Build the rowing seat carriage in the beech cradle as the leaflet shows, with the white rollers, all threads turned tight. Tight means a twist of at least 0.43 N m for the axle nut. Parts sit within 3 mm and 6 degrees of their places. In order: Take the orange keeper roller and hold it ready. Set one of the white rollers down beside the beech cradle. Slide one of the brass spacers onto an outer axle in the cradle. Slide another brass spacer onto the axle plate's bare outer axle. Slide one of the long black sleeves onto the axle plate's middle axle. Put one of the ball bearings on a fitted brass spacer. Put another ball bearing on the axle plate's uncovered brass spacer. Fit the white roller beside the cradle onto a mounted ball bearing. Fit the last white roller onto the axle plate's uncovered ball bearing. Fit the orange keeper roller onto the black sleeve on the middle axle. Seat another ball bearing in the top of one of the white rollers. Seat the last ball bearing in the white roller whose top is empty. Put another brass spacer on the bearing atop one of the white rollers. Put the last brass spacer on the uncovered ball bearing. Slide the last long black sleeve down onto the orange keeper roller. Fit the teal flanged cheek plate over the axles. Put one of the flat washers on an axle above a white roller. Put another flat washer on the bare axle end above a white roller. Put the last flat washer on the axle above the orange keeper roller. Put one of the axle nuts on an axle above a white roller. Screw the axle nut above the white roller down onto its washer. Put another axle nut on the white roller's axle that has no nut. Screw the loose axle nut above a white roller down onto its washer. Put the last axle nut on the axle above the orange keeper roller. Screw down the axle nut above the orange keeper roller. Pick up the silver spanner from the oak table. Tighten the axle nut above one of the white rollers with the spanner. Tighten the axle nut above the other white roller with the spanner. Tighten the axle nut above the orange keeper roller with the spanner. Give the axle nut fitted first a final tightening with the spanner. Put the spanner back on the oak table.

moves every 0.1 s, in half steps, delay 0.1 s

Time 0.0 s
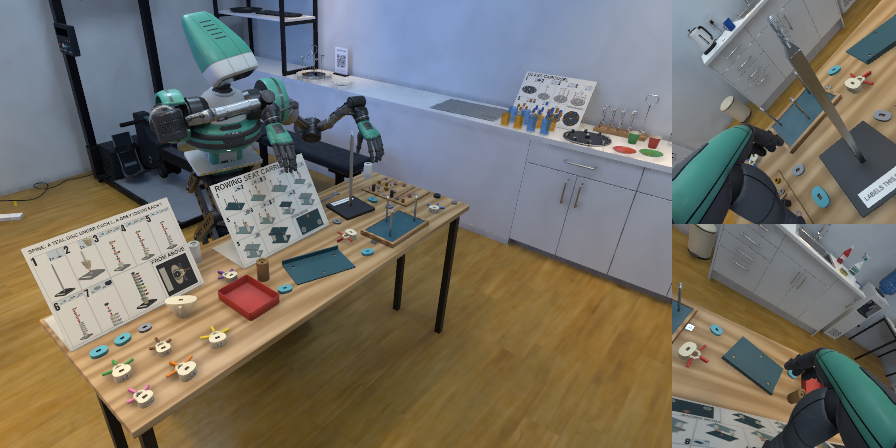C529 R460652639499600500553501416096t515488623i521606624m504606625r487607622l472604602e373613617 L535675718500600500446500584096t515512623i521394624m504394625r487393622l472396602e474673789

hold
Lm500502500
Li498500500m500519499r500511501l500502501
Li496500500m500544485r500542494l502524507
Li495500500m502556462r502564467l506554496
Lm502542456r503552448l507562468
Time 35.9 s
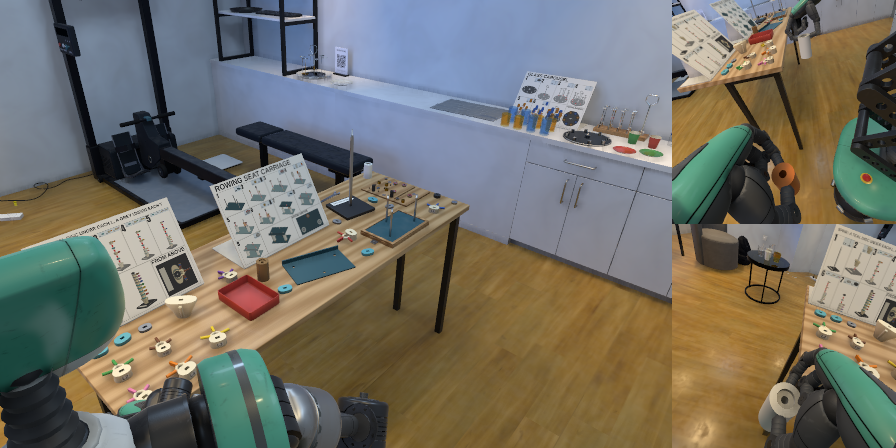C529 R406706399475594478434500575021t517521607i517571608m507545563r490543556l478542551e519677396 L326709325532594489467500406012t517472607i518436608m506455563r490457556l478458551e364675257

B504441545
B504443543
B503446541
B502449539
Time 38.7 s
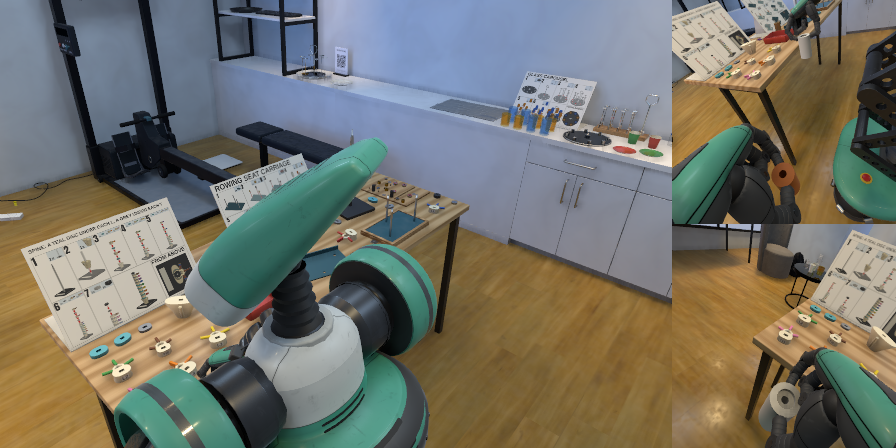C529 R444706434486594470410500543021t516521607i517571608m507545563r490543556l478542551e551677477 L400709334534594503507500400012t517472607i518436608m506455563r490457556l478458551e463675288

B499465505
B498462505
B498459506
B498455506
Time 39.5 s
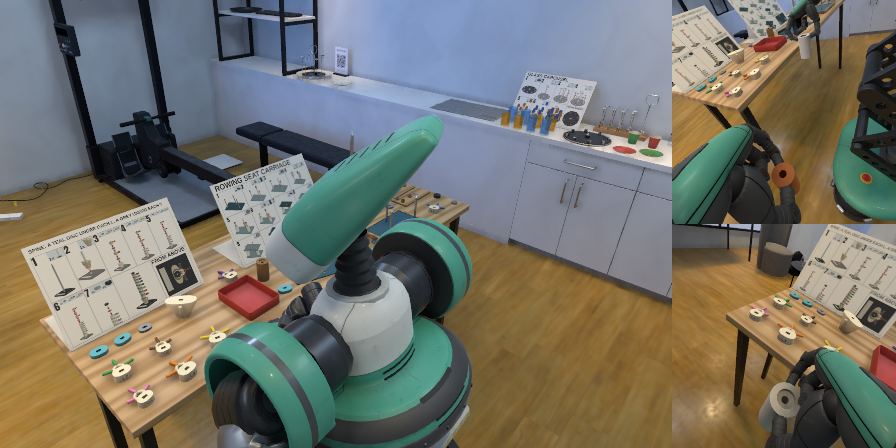C529 R466706458487594469408500540021t516521607i517571608m507545563r490543556l478542551e571677505 L425709356534594504510500401012t517472607i518436608m506455563r490457556l478458551e490675313

B498442508
B498440509
B498438508
B498437508
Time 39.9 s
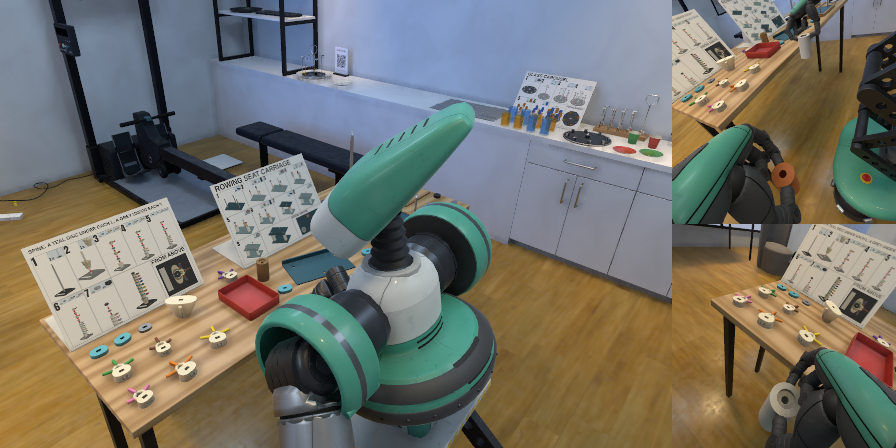C529 R479706472487594469408500538021t516521607i517571608m507545563r490543556l478542551e581677519 L440709370534594504512500401012t517472607i518436608m506455563r490457556l478458551e504675326

B498435509
B497434509
B497432509
B498431509
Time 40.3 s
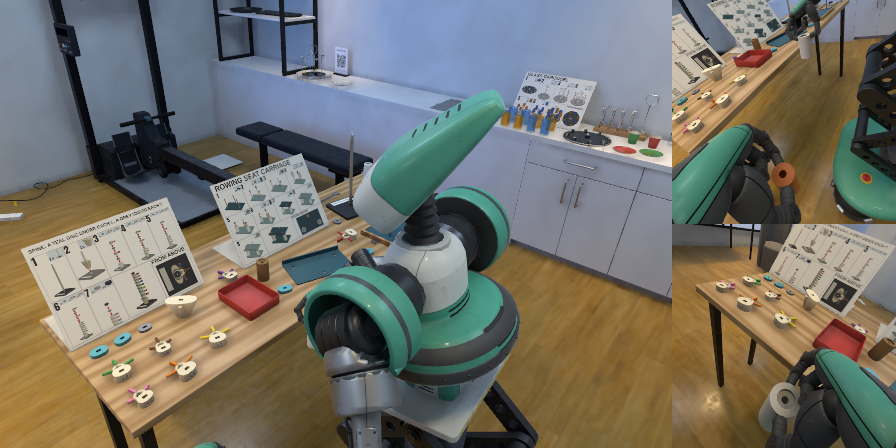C529 R497706493488594468407500536021t516521607i517571608m507545563r490543556l478542551e600677546 L460709390534594505515500401012t517472607i518436608m506455563r490457556l478458551e528675351

B498430509
B497430509
B497430510
B498429510
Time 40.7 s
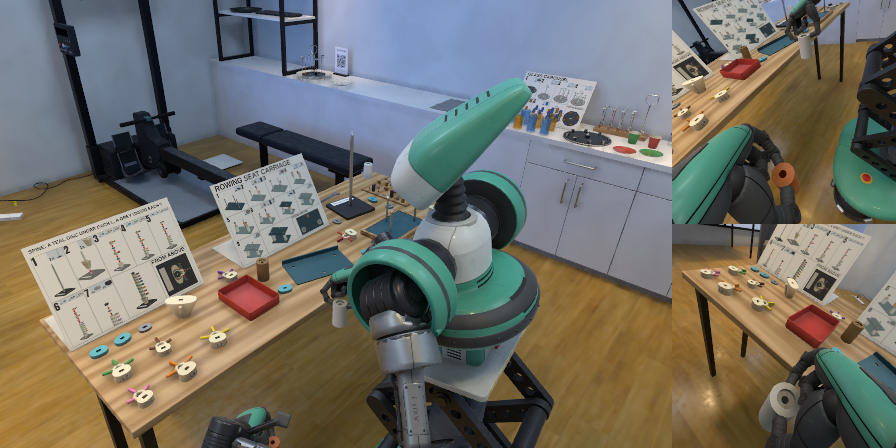C529 R513706514489594468406500533021t516521607i517571608m507545563r490543556l478542551e615677570 L480709410534594506517500402012t517472607i518436608m506455563r490457556l478458551e548675372

B498429510
B497429509
B497430509
B498430509
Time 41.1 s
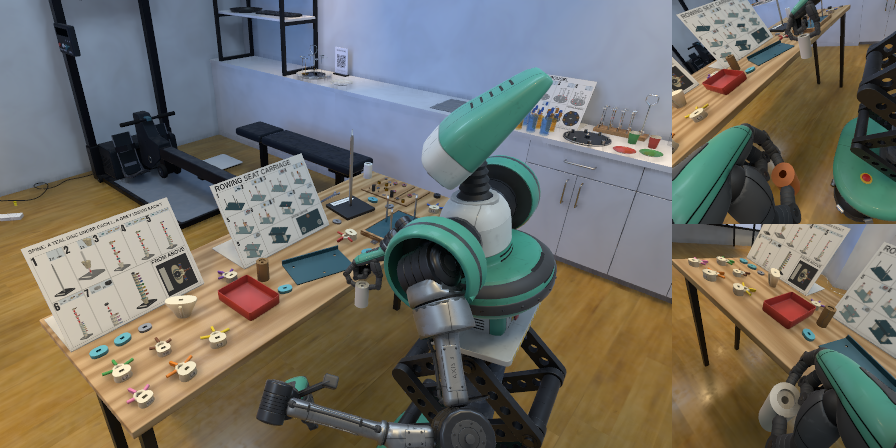C529 R529706536490594468405500531021t516521607i517571608m507545563r490543556l478542551e630677594 L499709431533594507520500402012t517472607i518436608m506455563r490457556l478458551e568675395

B498431510
B497432509
B497433509
B498434509
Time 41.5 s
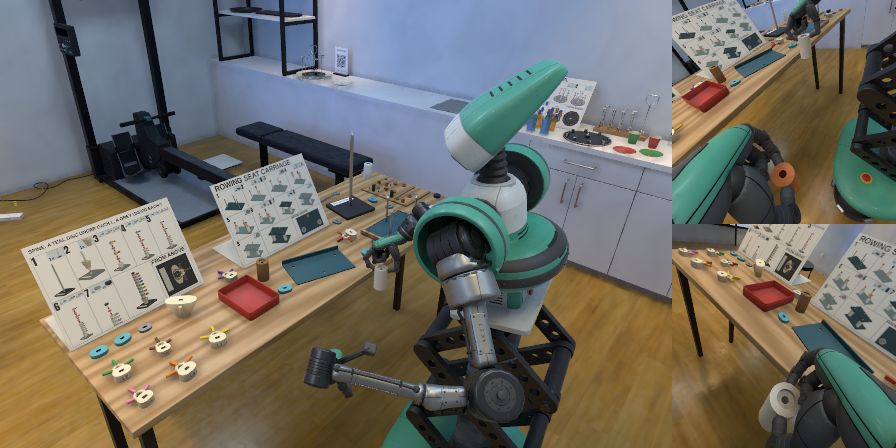C529 R544706557491594467404500528021t516521607i517571608m507545563r490543556l478542551e643677618 L516709451533594508523500403012t517472607i518436608m506455563r490457556l478458551e587675417

B498436509
B498437508
B498439508
Lt499493496i501509496 B498441508
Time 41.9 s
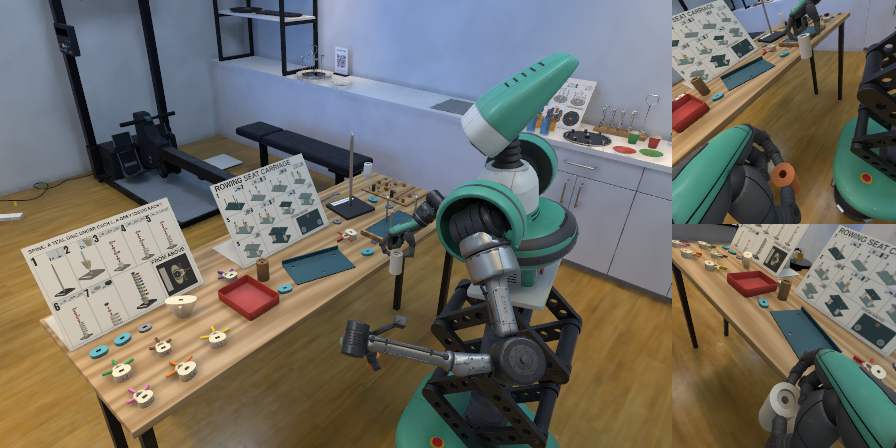C529 R558706577491594467403500526021t516521607i517571608m507545563r490543556l478542551e655677640 L533709471533594509525500403012t517472607i518436608m506455563r490457556l478458551e604675438

B497444508
B498446507
B498449507
B498451506
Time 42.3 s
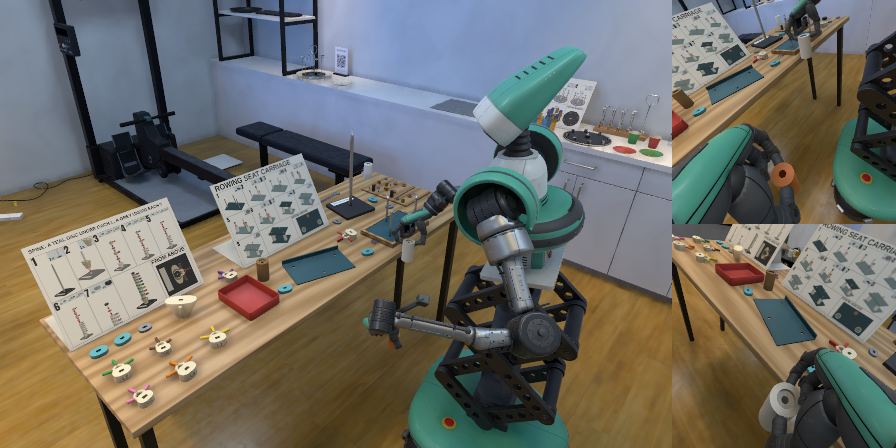C529 R569706595492594467403500524021t516521607i517571608m507545563r490543556l478542551e664677660 L546709488533594509527500404012t516472607i517436609m506455563r490457556l478458551e618674457

B498454506
B499457506
B499461506
B498464505
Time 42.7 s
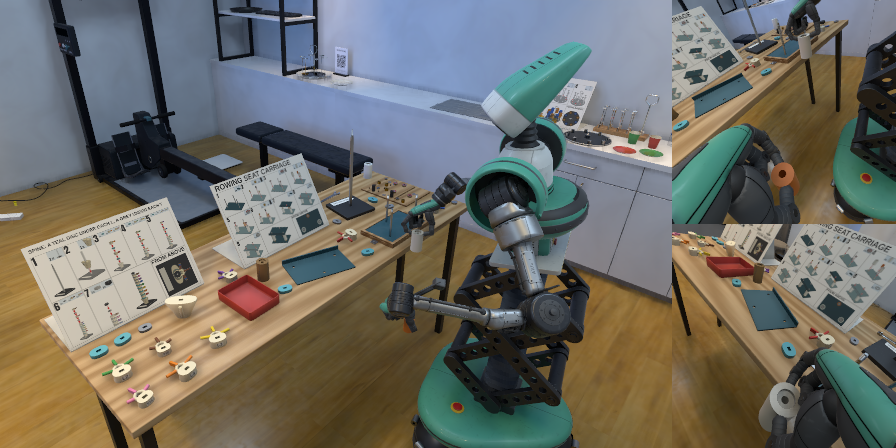C529 R577706608493594467403500522021t516521607i517571608m507545563r490543556l478542551e670677672 L556709501532594510529500404012t516472607i517436609m506455563r490457556l478458551e626675468

B498467504
B499470504
B499473504
B499477503
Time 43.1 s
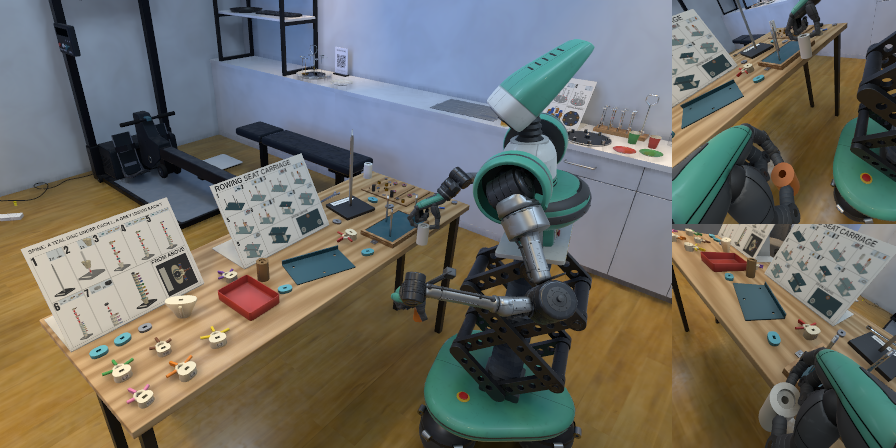C529 R584706619493594467402500521021t516521607i517571608m507545563r490543556l478542551e676677684 L564709511532594510530500405012t516472607i517436609m506455563r490457556l478458551e634674480

B499480502
B500484502
Rt501509497 B499488502
B500492501
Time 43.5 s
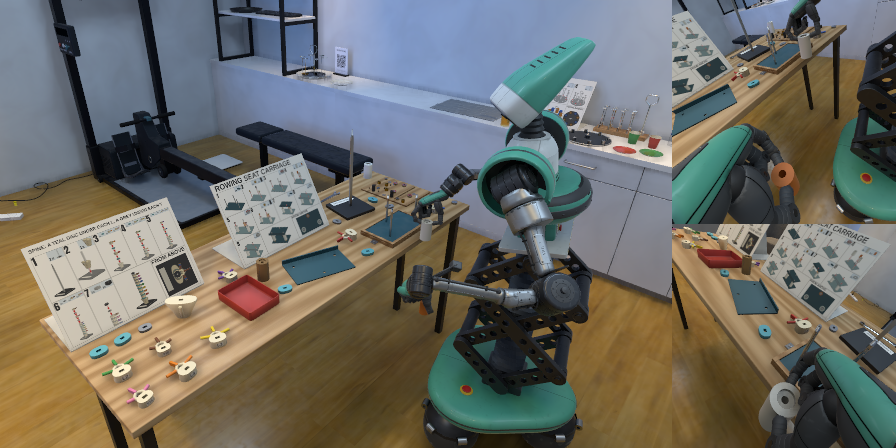C529 R588706627493594467402500520021t516521607i517571608m507545563r490543556l478542551e680677693 L569709519532594511531500405012t516472607i517436609m506455563r490457556l478458551e640674488

hold
hold
hold
hold
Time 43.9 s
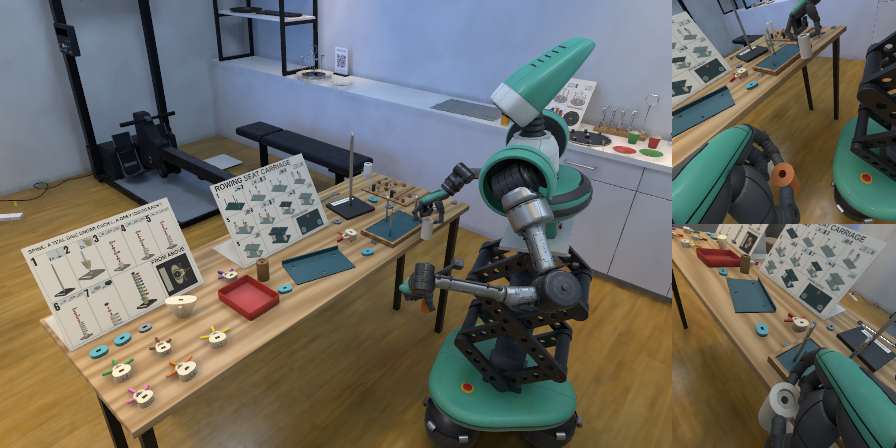C529 R588706628493594467402500520021t517521607i517571608m507545563r490543556l478542551e680677694 L570709520532594511531500405012t516472607i517436609m506455563r490457556l478458551e641675489

hold
hold
R495482520500486500500
R488464542502470500500
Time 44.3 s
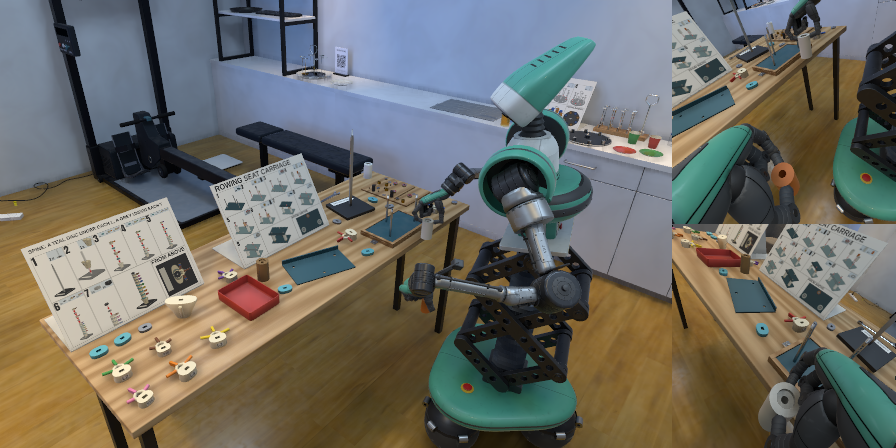C529 R588706628493594467402500520021t517521607i517571608m507545563r490543556l478542551e680677694 L570709520532594511531500405012t516472607i517436609m506455563r490457556l478458551e641675489

R482440569502460500500
R483424583502460500500
R487410593500470502500
R493406592500484502500
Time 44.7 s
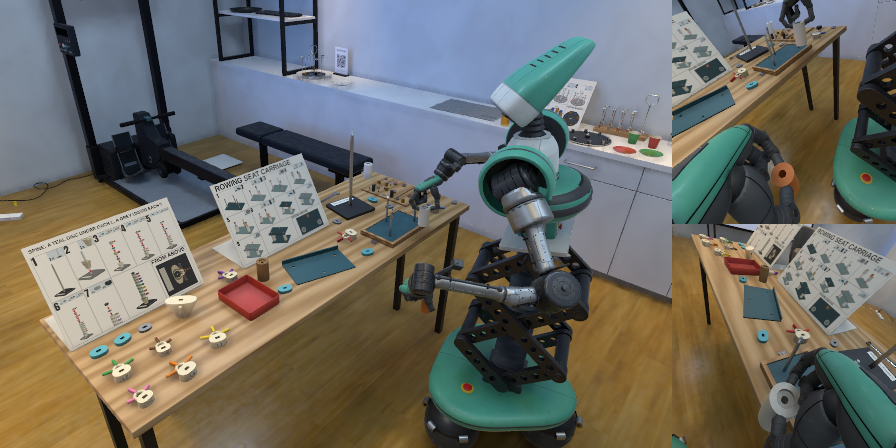C529 R586696640502595468400501496021t517521607i517571608m507545563r490543556l478542551e679664704 L570709520532594511531500405012t516472607i517436609m506455563r490457556l478458551e641674489

R501404592502502502500
R505412594502518500500
R508444604502534500500
R508484610500544500500 Lt501494497
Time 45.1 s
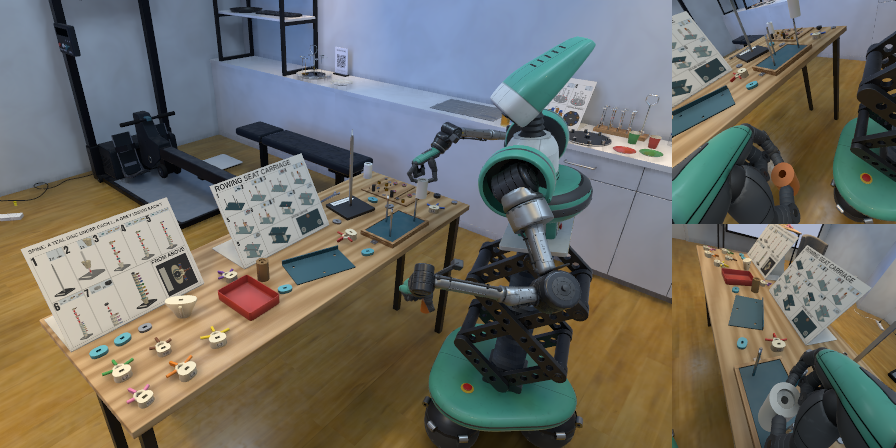C529 R585676661500595469400499498021t517521607i517571608m507545563r490543556l478542551e688645710 L570709520532594511531500405012t516472607i517436609m506455563r490457556l478458551e641674489

R506538600500544500500
R499578584502542500500
R497604572502540500500
R496612564502538500500
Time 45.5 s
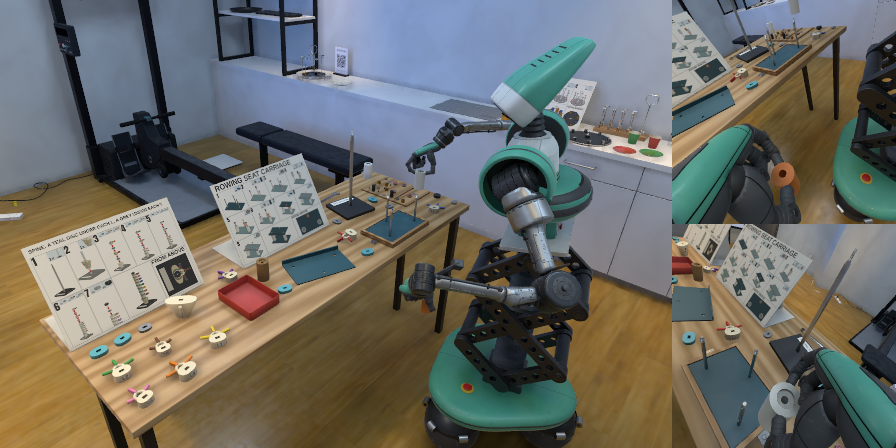C529 R586683679492595470403499525021t517521607i517571608m507545563r490543556l478542551e696639710 L570709520532594511531500405012t517472607i517436609m506455563r490457556l478458551e641675489

R498612558502536500500
R498604552502532500500
R499588534502522500500
R499568516502512500500
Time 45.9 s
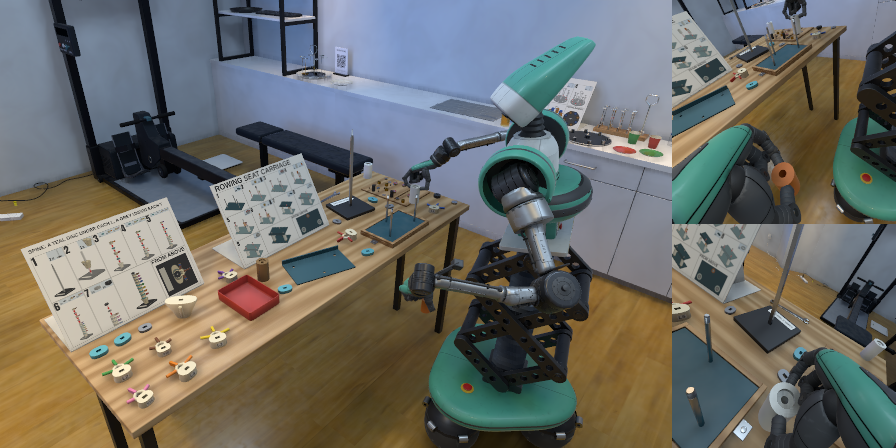C529 R585707693484595474414500550021t517521607i517571608m507545563r490543556l478542551e696646708 L570709520532594511531500405012t517472607i517436609m506455563r490457556l478458551e641675489

R500538504
R500514500
hold
hold
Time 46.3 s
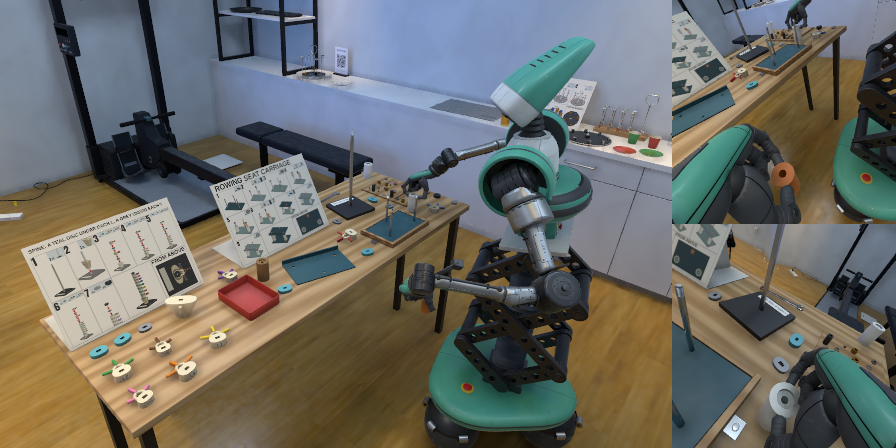C529 R585714694484596475415499553021t517521607i517571608m507545563r490543556l478542551e696649707 L570709520532594511531500405012t517472607i517436609m506455563r490457556l478458551e641675489

hold
hold
hold
R500498498
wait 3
R500500500
R500504500
R500506500
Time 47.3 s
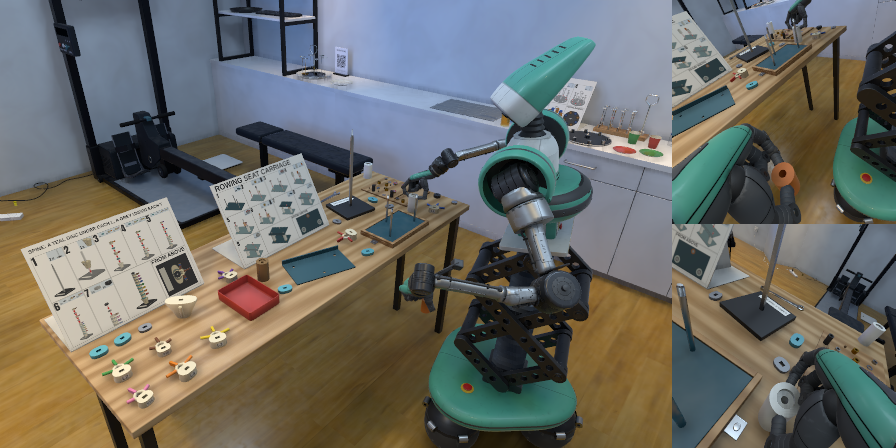C529 R584714694484596475415499553021t517521607i517571608m507545563r490543556l478542551e696649707 L570709520532594511531500405012t517472607i517436609m506455563r490457556l478458551e641674489

R500506500
R500506500
R500506500
R500506500
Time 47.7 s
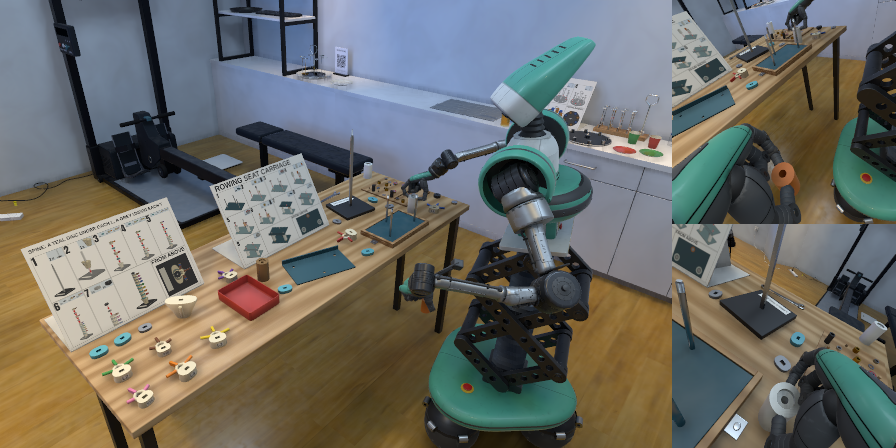C529 R584716694484596475415499553021t517521607i517571608m507545563r490543556l478542551e695650707 L570709520532594511531500405012t517472607i517436609m506455563r490457556l478458551e641675489

R500506500
R500498500
hold
hold
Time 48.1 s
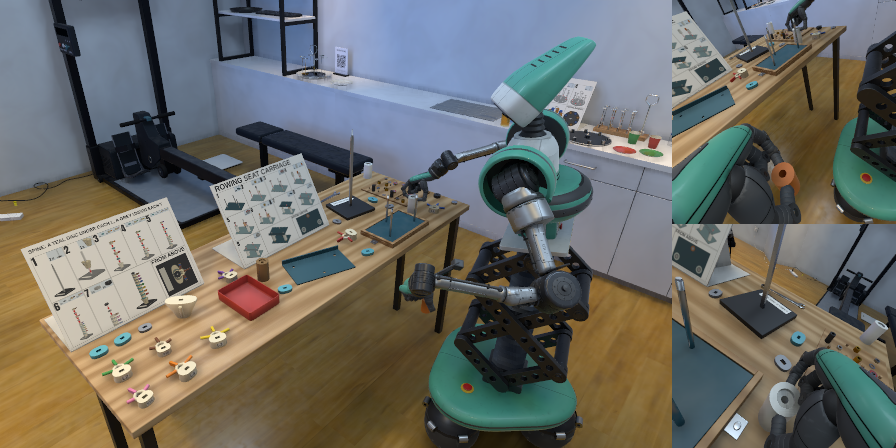C529 R584716694484596475415499553021t517521607i517571608m507545563r490543556l478542551e695651707 L570709520532594511531500405012t517472607i517436609m506455563r490457556l478458551e641675489

Rt499509496
hold
hold
R500500500t499506498i501492498
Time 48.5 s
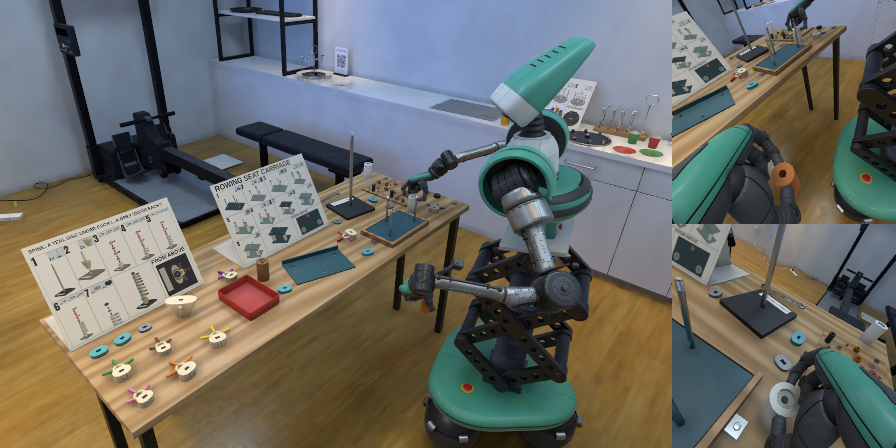C529 R584716694484596476415499553021t517521607i517571608m507545563r490543556l478542551e695651707 L570709520532594511531500405012t517472607i517436609m506455563r490457556l478458551e641675489

Rt500502499i500498499
Rt500499500i500501500
Rt500498500i500501500
Rt500497500i500502500
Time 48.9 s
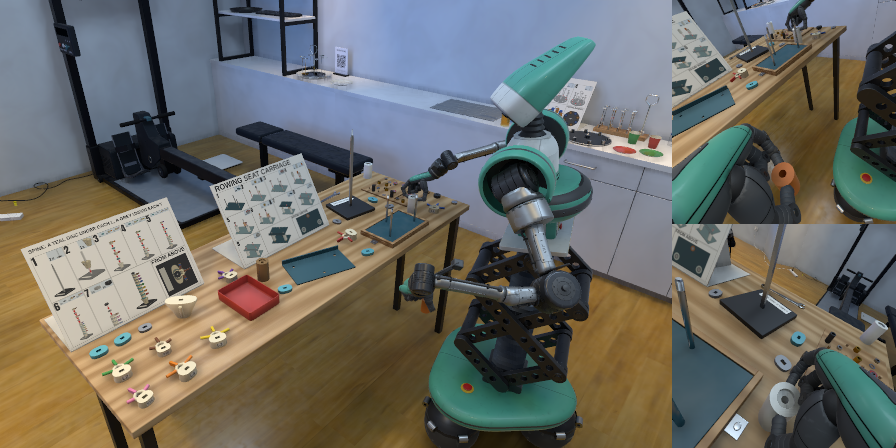C529 R584716694484596475415499553022t517521607i517572608m507545563r490543556l478542551e695651707 L570709520532594511531500405012t517472607i517436609m506455563r490457556l478458551e641674489

Rt499497500i500502500
Rt499494502i499507500m500499502r500499502l500499501
Rt499494503i499507502m500499506r500498504l500498504
Rt499496502m500499508r501497505l501497504
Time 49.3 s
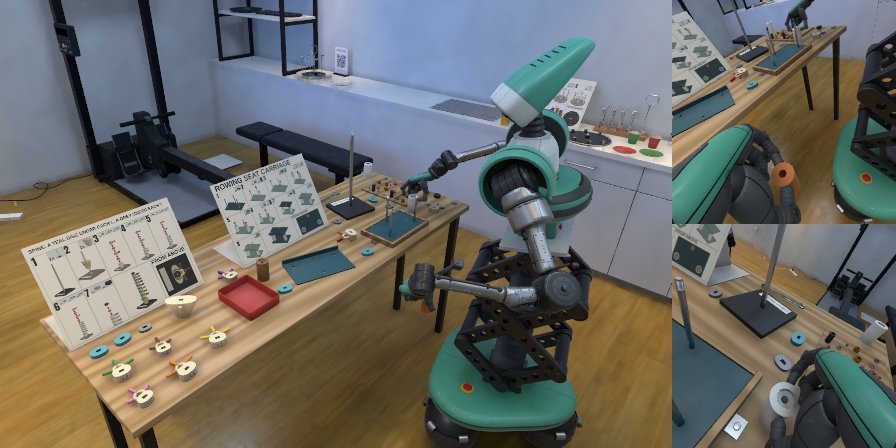C529 R584716694484596476415499553028t516517607i517575608m507544563r490543556l478542551e695651707 L570709520532594511531500405012t517472607i517436609m506455563r490457556l478458551e641675489

Ri499502502m500499507r500499506l501499505
Rm500500505
Rm500500503r500500504l501500502
Rm500501502l500500502
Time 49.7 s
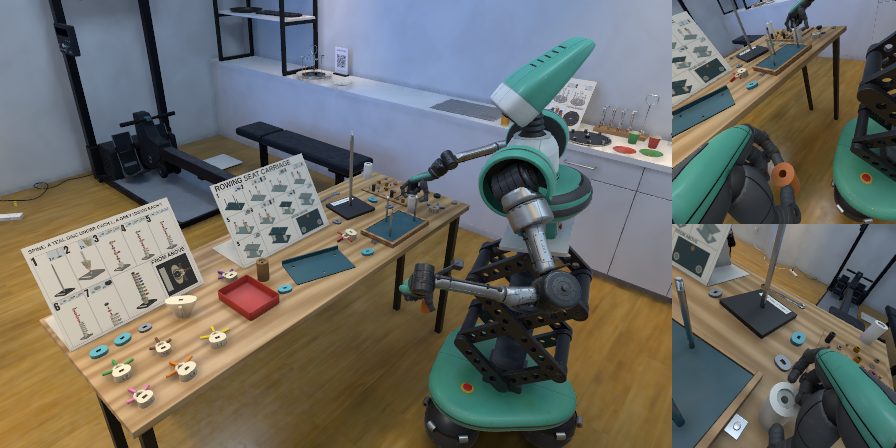C529 R584716694484596475415499553034t515513609i515581611m507543572r490541563l478540557e695651707 L570709520532594511531500405012t517472607i517436609m506455563r490457556l478458551e641675489

Rr500500502
Rr500500502l500500502
R500494500
R500478500
R500458500500502500500t501504498i501497497
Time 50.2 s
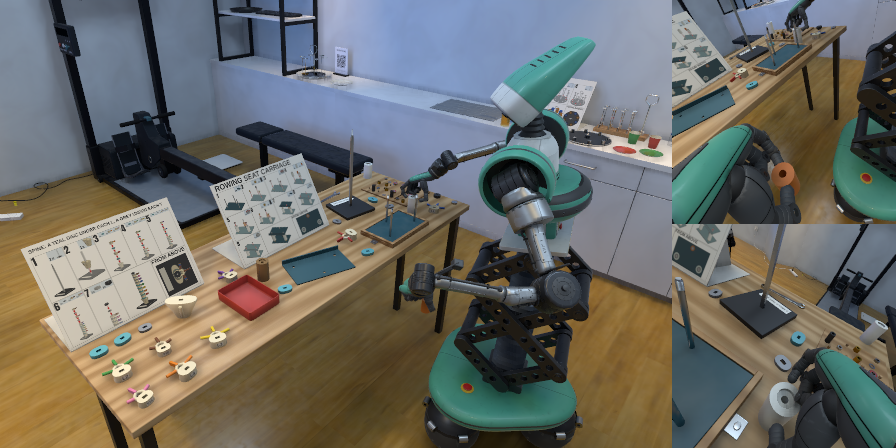C529 R584715694484596475415499553034t515513609i515580611m507544574r490540566l478539559e695650707 L570709520532594511531500405012t517472607i517436609m506455563r490457556l478458551e641675489

R494442506500512500500t501510497i501491497
R484440513498524500500t502512498i502489498
R467462527498546502500t500504500i500501500
R451490542498564502500t500502499i500498499m500500499r500500499l501500499
